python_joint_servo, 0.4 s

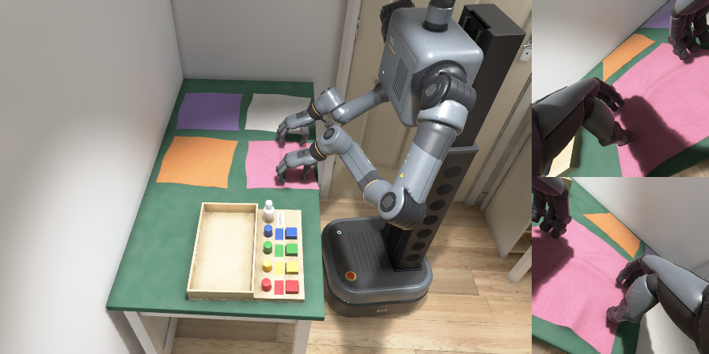R joints -25 18 -39 123 -32 -62 50, 396 -133 30, 12 -1 -99, 98 -13 12, 51, tips 17 12 124, 26 79 125, 6 79 125, -16 80 121. L joints 28 47 -83 121 -12 -72 90, 419 38 28, 12 -1 -99, -98 14 -12, 50, tips 16 -11 124, 26 -77 124, 6 -77 124, -15 -78 121. Torso joints 709. Base. Camera 602 1020 1051, -6 -69 -72, -100 9 0
right.servo_j([-0.432, 0.316, -0.684, 2.155, -0.566, -1.080, 0.876])
right.gripper.move(0.051)
right.move_thumb(0.017, 0.012, 0.124)
right.move_index(0.026, 0.079, 0.125)
right.move_middle(0.006, 0.079, 0.125)
right.move_ring(-0.016, 0.080, 0.121)
left.servo_j([0.493, 0.812, -1.448, 2.110, -0.215, -1.262, 1.570])
left.gripper.move(0.050)
left.move_thumb(0.016, -0.011, 0.124)
left.move_index(0.026, -0.077, 0.124)
left.move_middle(0.006, -0.077, 0.124)
left.move_ring(-0.015, -0.078, 0.121)
torso.move(0.709)
base.move(0.000, 0.000, 0.000)

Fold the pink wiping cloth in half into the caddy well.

right.servo_j([-0.340, 0.287, -0.644, 2.128, -0.448, -1.172, 0.805])
right.gripper.move(0.043)
right.move_thumb(0.017, 0.017, 0.124)
right.move_index(0.026, 0.076, 0.125)
right.move_middle(0.006, 0.077, 0.125)
right.move_ring(-0.015, 0.076, 0.121)
left.servo_j([0.540, 0.786, -1.405, 2.072, -0.081, -1.255, 1.510])
left.gripper.move(0.041)
left.move_thumb(0.017, -0.016, 0.123)
left.move_index(0.026, -0.075, 0.124)
left.move_middle(0.006, -0.075, 0.124)
left.move_ring(-0.015, -0.077, 0.121)
